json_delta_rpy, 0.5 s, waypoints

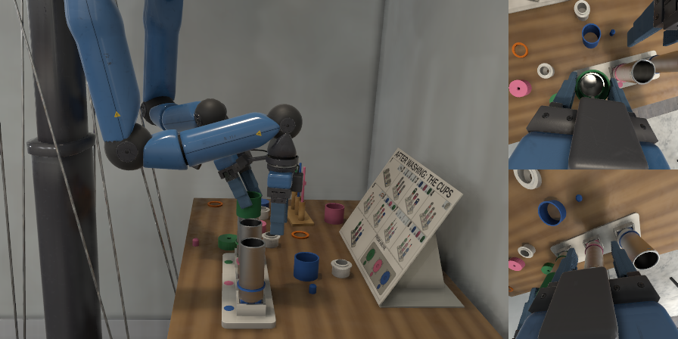R 442 -103 172, 0 0 -100, 2 -100 0, 65. L 356 11 184, 48 -9 -87, -19 -98 0, 59. Base. Camera 558 -1164 586, -16 95 -27, 98 17 3

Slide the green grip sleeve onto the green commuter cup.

{"right": {"position": {"x": 0.1, "y": 0.0, "z": 0.0}}, "left": {"position": {"x": 0.4, "y": 0.2, "z": -65.0}, "rotation": {"roll": -0.1, "pitch": 0.0, "yaw": 0.0}, "grip": 0.51}, "base": {"forward": 0.0, "left": -0.1, "turn_left": 0.0}}
